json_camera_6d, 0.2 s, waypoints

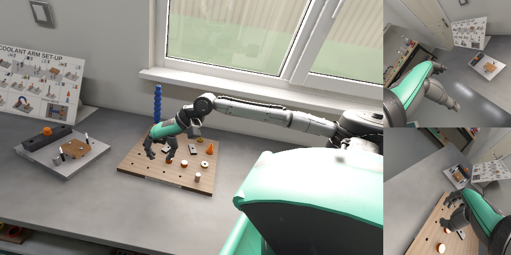R -97 88 538, -15 82 55, -98 -18 -1, 35, tips 15 22 124, 24 72 125, 6 72 125, -10 40 66, -22 39 59. L -353 -164 162, -14 83 53, 79 42 -45, 96, tips 15 12 123, 21 -106 124, 4 -106 125, -13 -107 122, -28 -104 102. Base. Head -53 26. Camera 488, 14 -83 -53
{"right": {"position": [-0.097, 0.088, 0.538], "rotation": [-0.093, 0.540, -0.836, -0.984, -0.178, -0.006], "gripper": 0.035, "thumb": [0.015, 0.022, 0.124], "index": [0.024, 0.072, 0.125], "middle": [0.006, 0.072, 0.125], "ring": [-0.010, 0.040, 0.066], "little": [-0.022, 0.039, 0.059]}, "left": {"position": [-0.353, -0.164, 0.162], "rotation": [0.596, -0.358, 0.718, 0.790, 0.419, -0.447], "gripper": 0.096, "thumb": [0.015, 0.012, 0.123], "index": [0.021, -0.106, 0.124], "middle": [0.004, -0.106, 0.125], "ring": [-0.013, -0.107, 0.122], "little": [-0.028, -0.104, 0.102]}, "base": [0.000, 0.000, 0.000], "head": [-0.932, 0.460]}

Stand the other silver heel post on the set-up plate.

{"right": {"position": [-0.040, 0.098, 0.542], "rotation": [-0.023, 0.544, -0.839, -0.989, -0.133, -0.060], "gripper": 0.035, "thumb": [0.015, 0.022, 0.124], "index": [0.024, 0.072, 0.125], "middle": [0.006, 0.072, 0.125], "ring": [-0.010, 0.040, 0.066], "little": [-0.021, 0.039, 0.059]}, "left": {"position": [-0.354, -0.164, 0.162], "rotation": [0.596, -0.358, 0.719, 0.790, 0.420, -0.447], "gripper": 0.096, "thumb": [0.015, 0.012, 0.123], "index": [0.021, -0.106, 0.124], "middle": [0.004, -0.106, 0.125], "ring": [-0.013, -0.107, 0.122], "little": [-0.028, -0.104, 0.102]}, "base": [0.000, 0.000, 0.000], "head": [-0.931, 0.459]}
